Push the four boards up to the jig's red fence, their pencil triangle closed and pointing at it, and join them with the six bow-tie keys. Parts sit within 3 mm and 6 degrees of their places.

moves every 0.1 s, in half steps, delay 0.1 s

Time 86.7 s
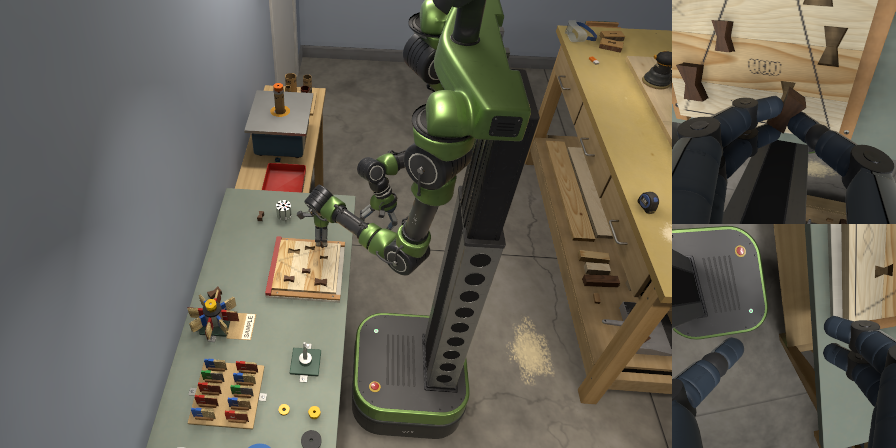C547 R539858578480596482402481509062t500459646i512538646m488538646e611792626 L494869570500599484508516598003t500511644i512491646m488491646e555802504

L508550487t500497499
L505522491500500502500i500503499
Lt500498500m500501500
hold
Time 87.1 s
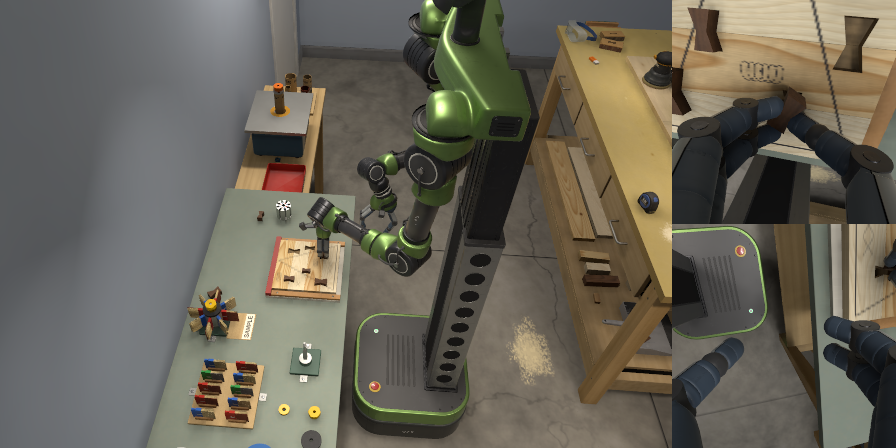C547 R539858578480596482402481509062t500459646i512538646m488538646e611792626 L495878568499599483508517598003t500511644i512491646m488491646e556802503

L502498500
L502498500500496500500i500502499
L504498499504482501500
L504498501509462505500t500499499m500499500
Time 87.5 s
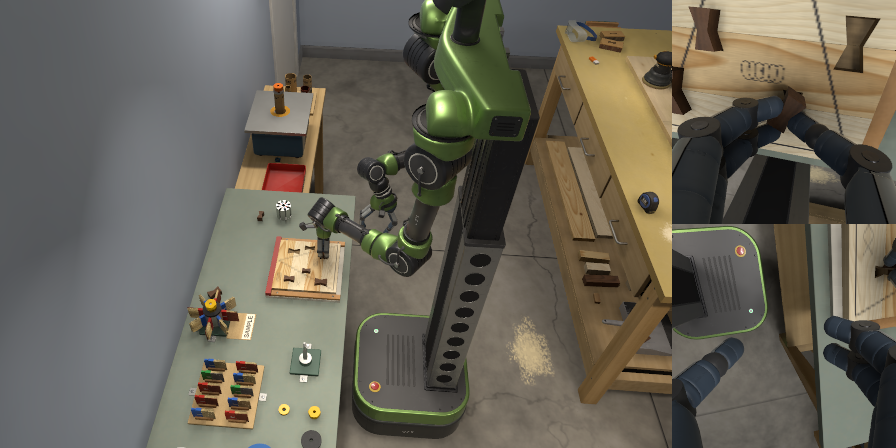C547 R539858578480596482402481509062t500459646i512538646m488538646e611792626 L495878568499599483506517598003t500511645i512491646m488491647e557803503

L506498501513444506500i500501500
L508498503515434506500
L508498503515438504500m500501500
L506498501510450503500t500498499i500503499m500502499
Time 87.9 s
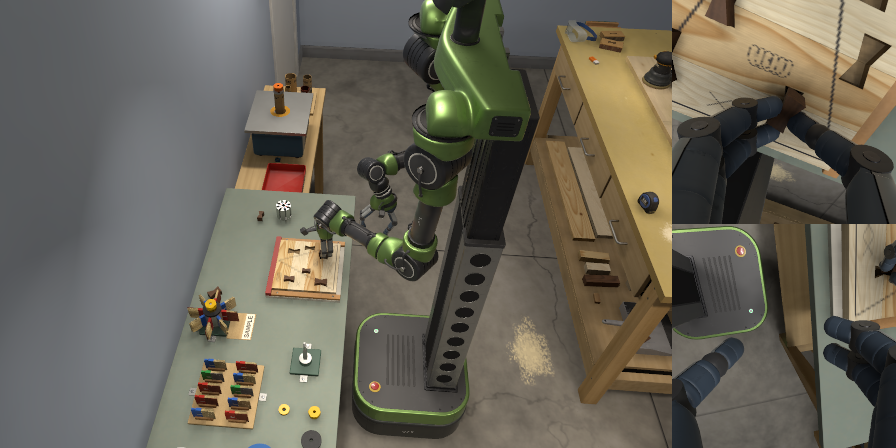C547 R539858578480596482402481509062t500459646i512538646m488538646e611792626 L496877569501600490474510596004t500511645i512490646m488490647e561803499

L502498502506470501500
hold
Lm500501500
hold
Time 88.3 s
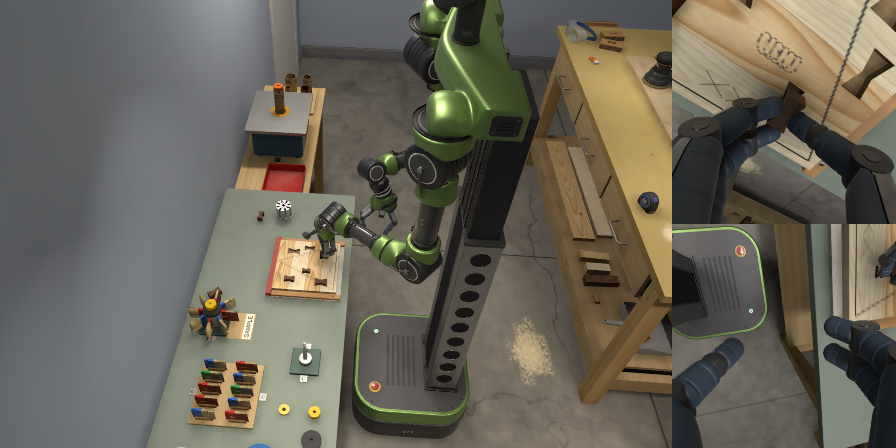C547 R539858578479596482402481509062t500459646i512538646m488538646e611792626 L496877569502600494457506590003t500511644i512491646m488491646e563803497

hold
L502500498498500500500
L502504500492504501500
L502506500490504503500
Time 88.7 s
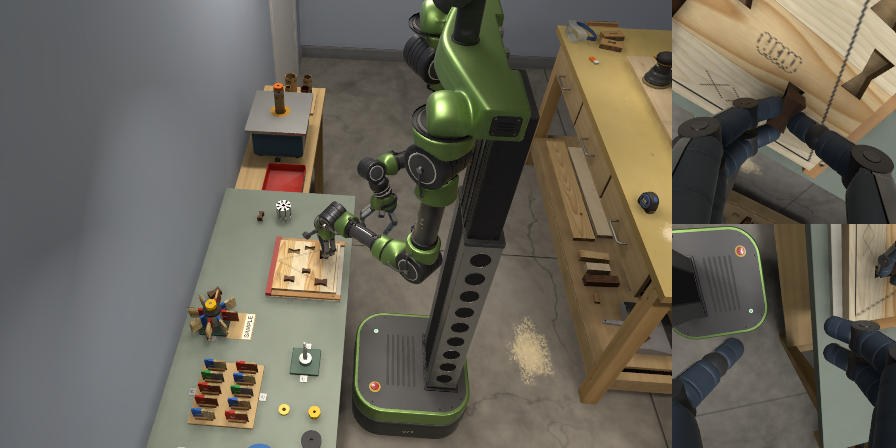C547 R539858578480596482402481509062t500459646i512538646m488538646e611792626 L496877569502600494457506590003t500511644i512491646m488491647e563803497

L500508500
L502510498496500501500
L500510498
L502508500
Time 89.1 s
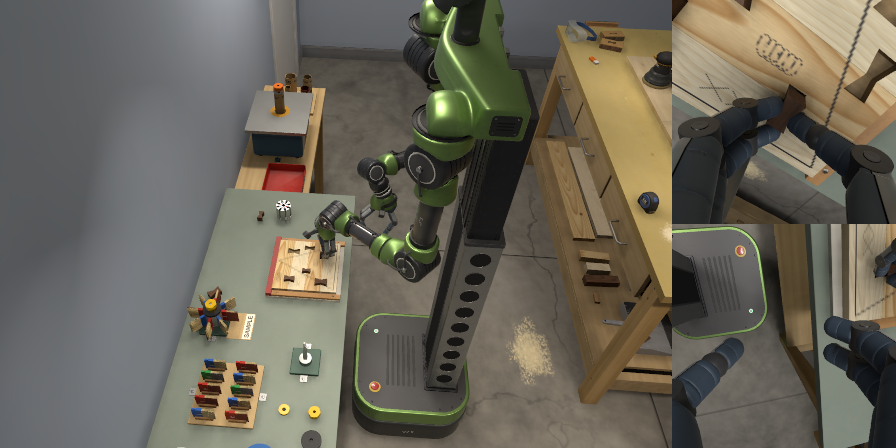C547 R539858578480596482402481509062t500459646i512538646m488538646e611792626 L496879569500599489458510590003t500511644i512491646m488491647e562803498

L502506500
L502504500
L500504500
L500504500t500499500i500502500
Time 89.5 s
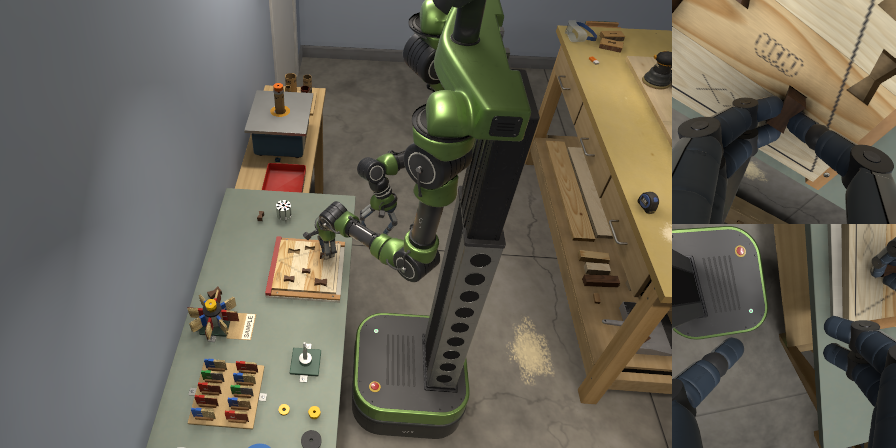C547 R539858578480596482402481509062t500459646i512538646m488538646e611792626 L496880569501599489458510590003t500511644i512491646m488491647e562803499

Lt500501500i500501500m500499500
Lt500502500i500498500m500498500
Lt500503500i500497500m500497500
Lt500504500i500495500m500496500
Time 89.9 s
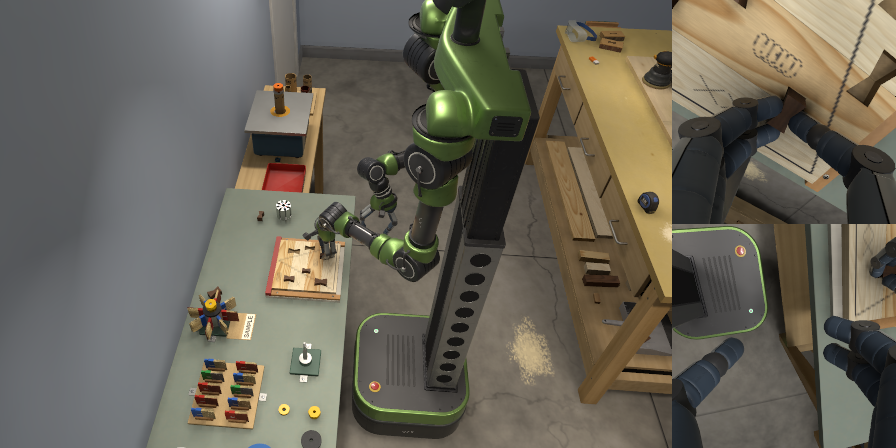C547 R539858578480596482402481509062t500459646i512538646m488538646e611792626 L496881569501599489458510590005t500512645i512490646m488490647e561803499

Lt500505500i500494500m500493500
Li500495500
Lt500503501i500496500
hold
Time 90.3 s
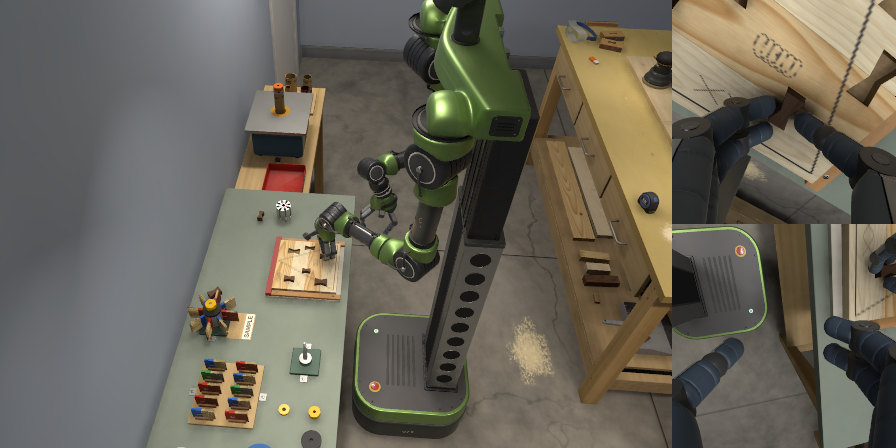C547 R539858578480596482402481509062t500459646i512538646m488538646e611792626 L496881569501599489458510590016t500517645i512484646m488484647e561803499

hold
hold
Lt500501500
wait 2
L500468500t500501500
L498432502500502500500t500506500i500496500m500496500
L496388503t500513500i500487500m500487500
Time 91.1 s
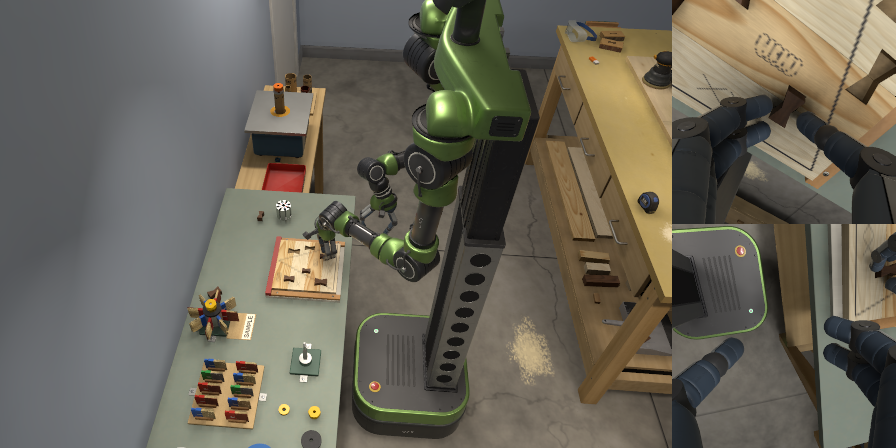C547 R539858578480596482402481509062t500459646i512538646m488538646e611792626 L496878569501599489458510590019t500519645i512483646m488482647e562803499

L492368499498502502500t500518500i500482500m500482500
L469368478493508509500t500514500
L441386454488514518500
L413416430482522527500
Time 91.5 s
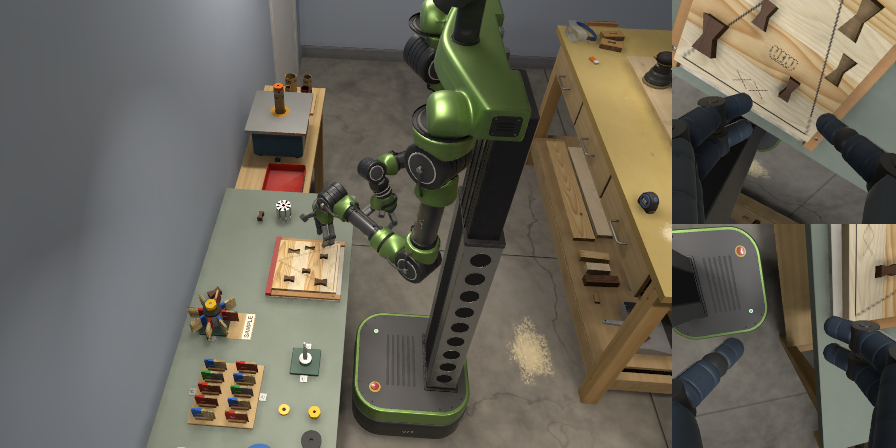C547 R539858578479596482402481509062t500459646i512538646m488538646e611792626 L493856568497599488461510591052t500535645i512466647m488466647e563803498

L397442416476526532500
L388462407471528535500
L385472403469530535500
L388476399466530533500
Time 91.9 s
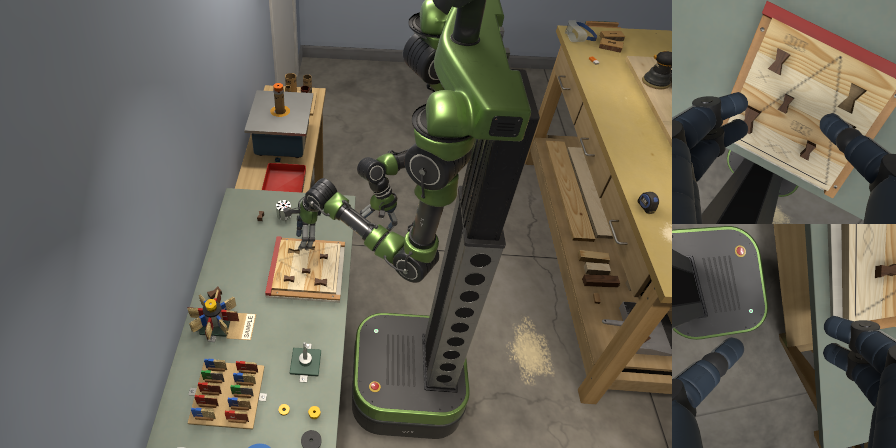C547 R539858578480596482402481509062t500459646i512538646m488538646e611792626 L474846553476594476473517595056t500537645i512464646m488464647e561803499

L392478396464532531500
L396474394462532530500
L399472389460534530500
L405468386458534528500
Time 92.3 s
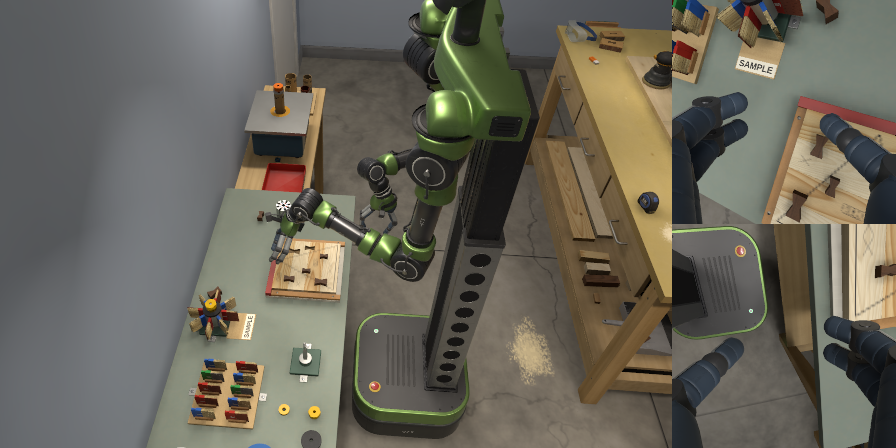C547 R539858578480596482402481509062t500459646i512538646m488538646e611792626 L454842534453581464487534593056t500537645i512464646m488464647e559803499

L409466384455536525500
L414464379451536523500
L420462376448538520500
L427462371446540518500
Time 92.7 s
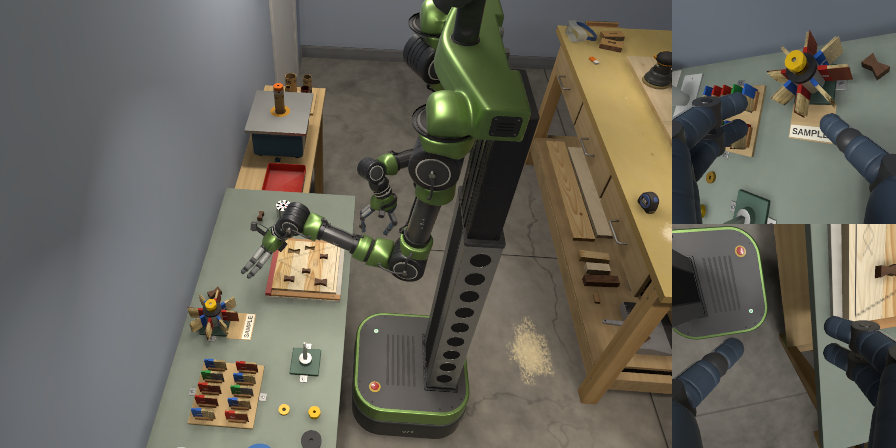C547 R539858578480596482402481509062t500459646i512538646m488538646e611792626 L437835513434562457499557582056t500537645i512464646m488464647e557803499

L432462366441540514500
L442462361439542511500
L451464357434544505500
L465470352431548500500
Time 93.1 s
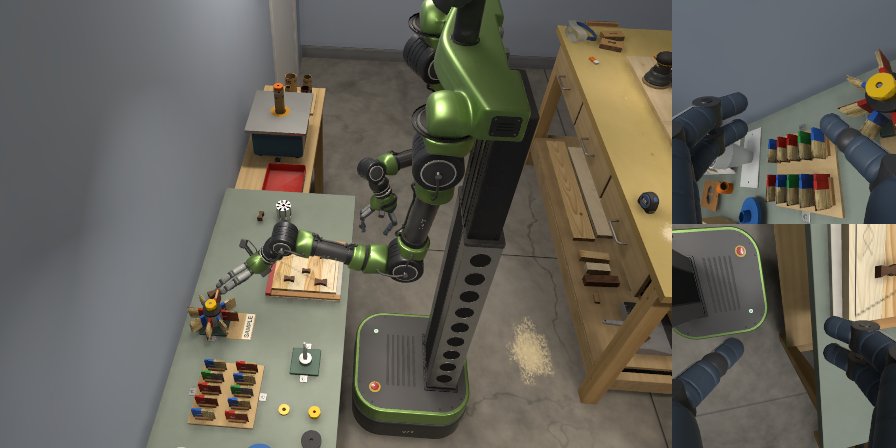C547 R539858578480596482402481509062t500459646i512538646m488538646e611792626 L425828490419540458512582556056t500537645i512464646m488464647e554802498

L476476348428550494500
L492484346425552486500
L508494345426552480500
L526506347427552472500
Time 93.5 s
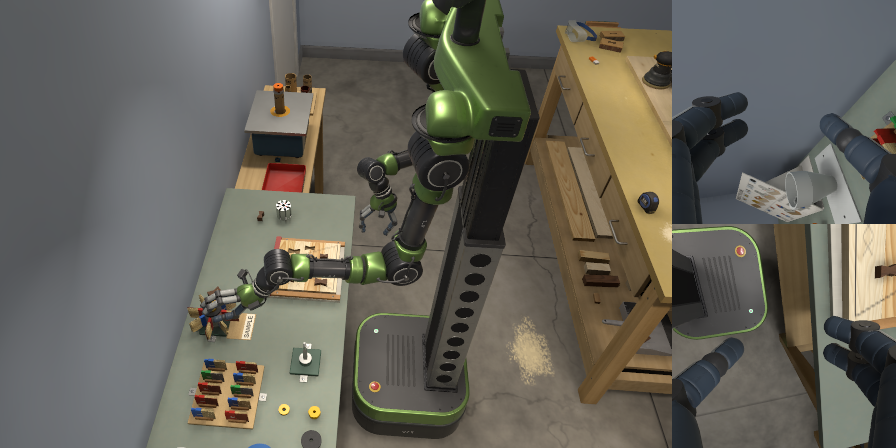C547 R539858578480596482402481509062t500459646i512538646m488538646e611792626 L420824463409528470526596511056t500537645i512464646m488464647e551802495

L543514350433552467500
L560522356436550463500
L573528364442546460500
L585534375450542459500
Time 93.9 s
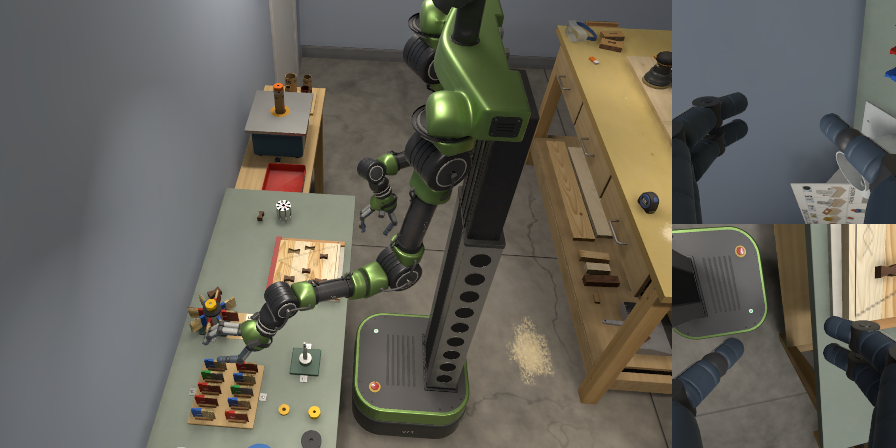C547 R539858578480596482402481509062t500459646i512538646m488538646e611792626 L428827437408538487540584463056t500537645i512464646m488464647e549802490

L594536381455540456500
L601536390459538455500
L608536396463536455500
L616534405469534454500
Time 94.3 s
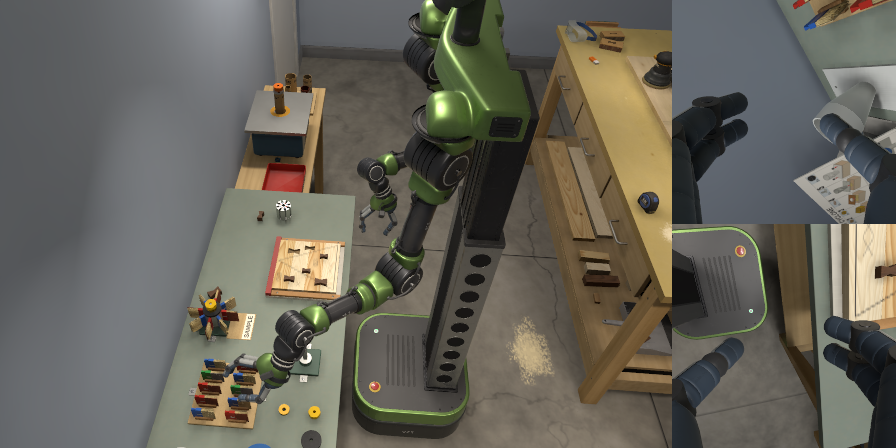C547 R539858578480596482402481509062t500459646i512538646m488538646e611792626 L444834416419558495545558432056t500537645i512464646m488464647e548801485

L620532408473534453500
L623530416475532455500
L626528419477530455500
L631526427481528454500
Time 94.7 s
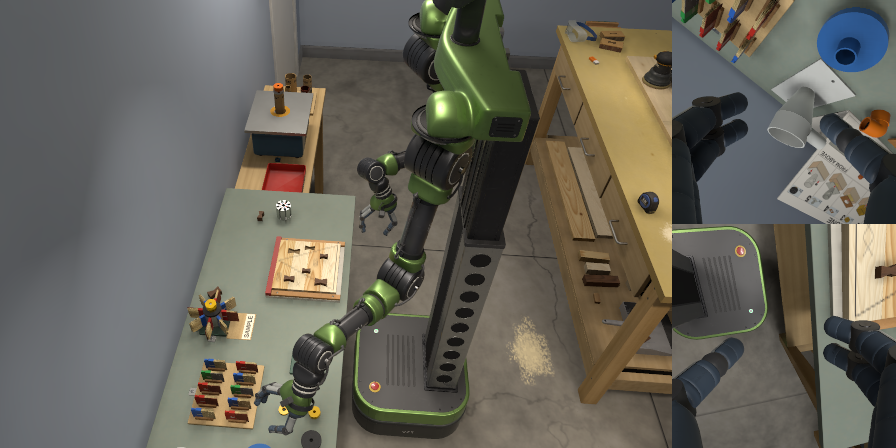C547 R539858578480596482402481509062t500459646i512538646m488538646e611792626 L466841400437577499542533415056t500537645i512464646m488464647e549800481

L635522430485528454500
L638520436487528453500
L639516440489528455500
L640514446491526455500
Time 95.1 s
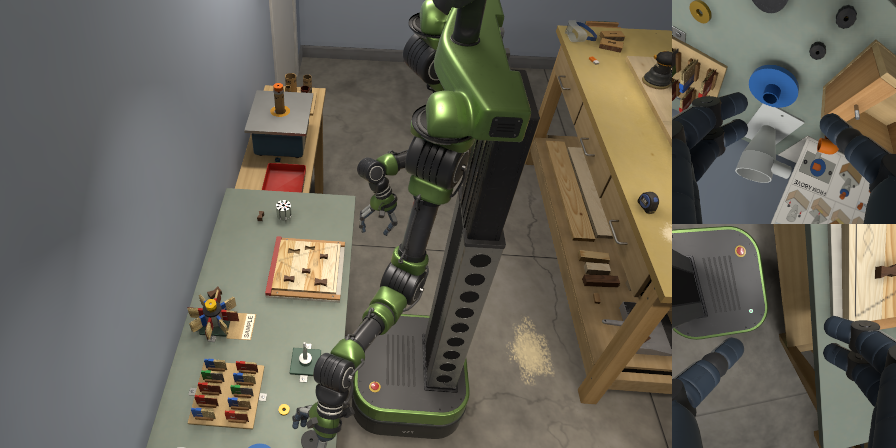C547 R539858578480596482402481509062t500459646i512538646m488538646e611792626 L490845387460592501533515407056t500537645i512464646m488464647e551800477

L640512450494526456500
L639510456496524458500
L630508461498522460500
L607510470499518468500
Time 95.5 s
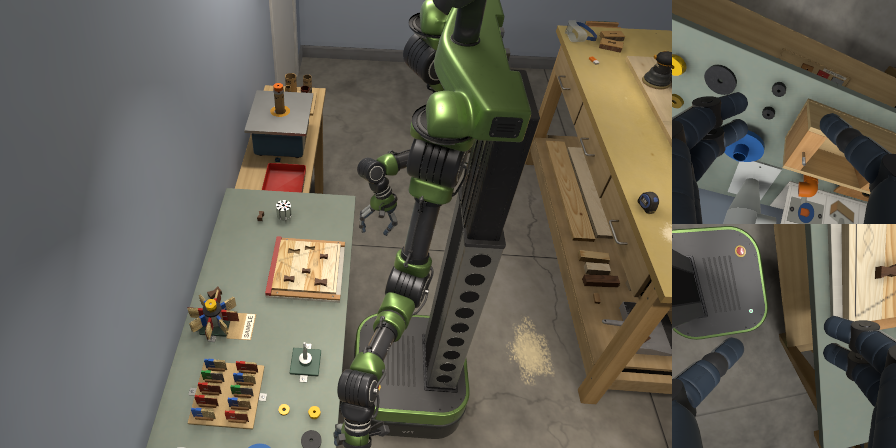C547 R539858578480596482402481509062t500459646i512538646m488538646e611792626 L515848378485599502520505402056t500537645i512464646m488464647e553799474

L580512480501514476500
L545510491500508486500
L520504497
hold
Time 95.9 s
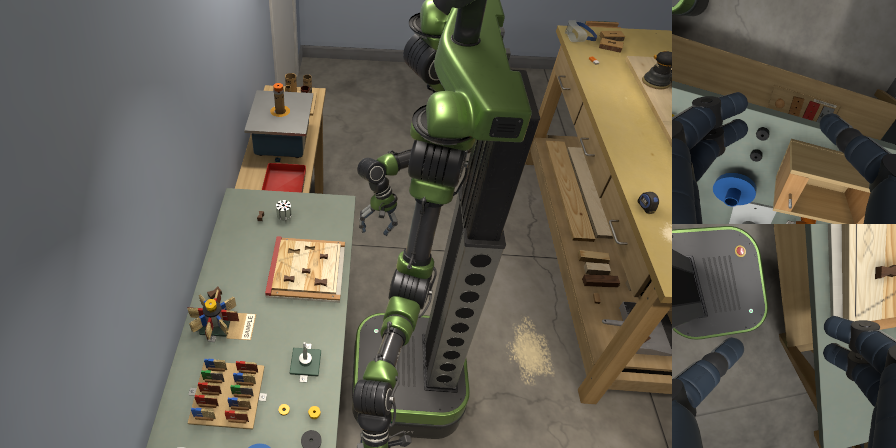C547 R539858578479596482402481509062t500459646i512538646m488538646e611792626 L528850374499600503513503401056t500537645i512464646m488464647e554799472

hold
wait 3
L501498504
hold
hold
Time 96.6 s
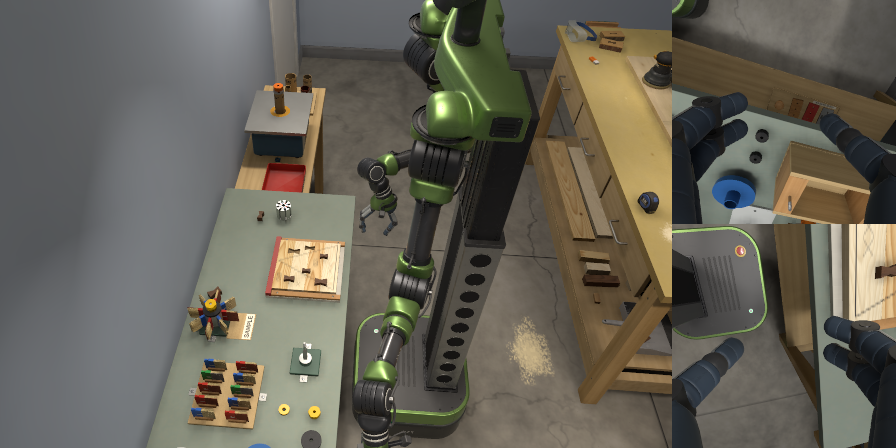C547 R539858578479596482402481509062t500459646i512538646m488538646e611792626 L528850375500600503513503401056t500537645i512464646m488464647e554799472

hold
B500500499
B499500492
B496500480
B494501465
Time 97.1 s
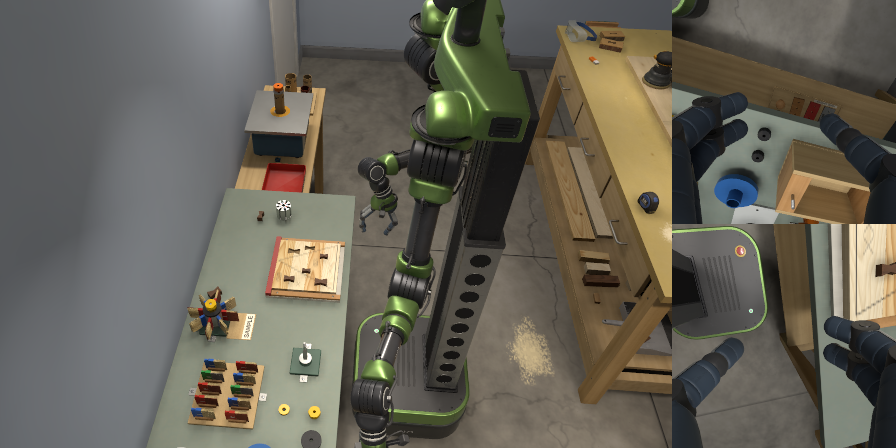C547 R539858578479596482402481511062t500459646i512538646m488538646e611792626 L526850376500600503511503401056t500537645i512464646m488464647e554799472

B491502451
B490503440
B488503432
B488503427
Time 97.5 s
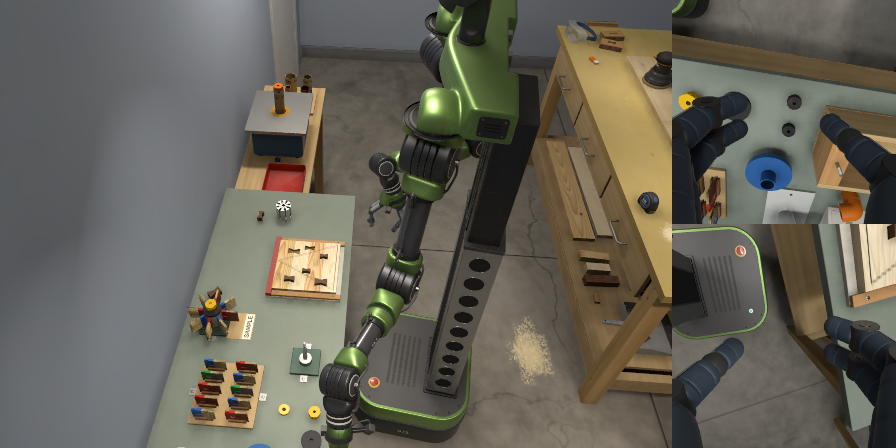C547 R548858584477596486405481525062t500459646i512538646m488538646e624792621 L504850386500600503496503400056t500537645i512464646m488464647e547799476

B487503424
B487503426
B488503431
B490503439
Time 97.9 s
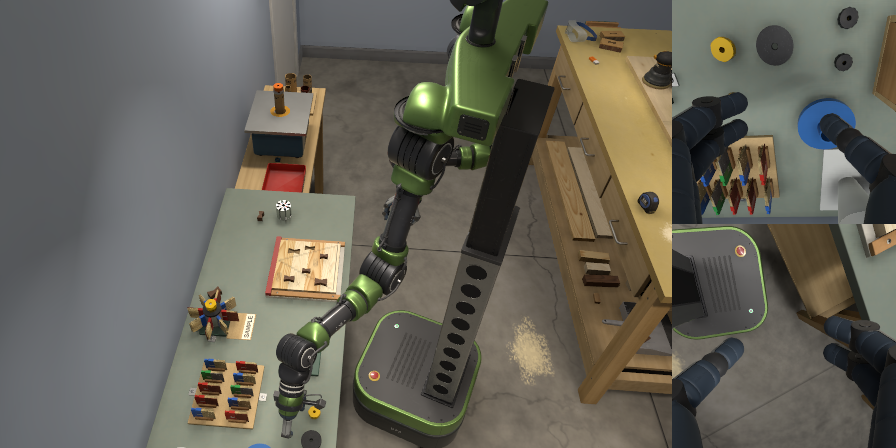C547 R561858590474596491413481545062t500459646i512538646m488538646e644792609 L475850405501600502475503403056t500537645i512464646m488464647e537799485

B492502448
B493501461
B496501476
B498501489
